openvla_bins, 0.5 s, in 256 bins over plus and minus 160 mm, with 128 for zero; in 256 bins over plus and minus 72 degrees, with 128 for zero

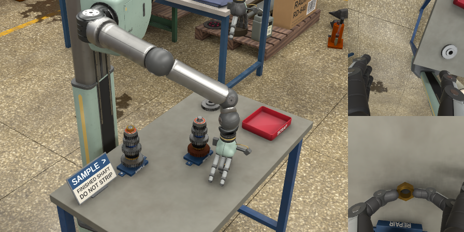R 202 205 1890, 0 83 56, -42 51 -75, 23, tips 0 -22 128, 23 104 128, 0 19 129, -23 104 128. L 298 -408 2295, 0 83 56, -43 50 -75, 126, tips 0 76 145, 23 -74 147, 0 -74 147, -23 -74 147. Base. Camera 2048, 0 -83 -56

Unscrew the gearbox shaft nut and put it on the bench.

128 128 128 128 127 128 49 128 116 134 128 128 128 128 147 139 128 128 128 128 128 128 128 128 128 255 128 128 128 128 128 128 128 128 128 128 128 128 128 128 128
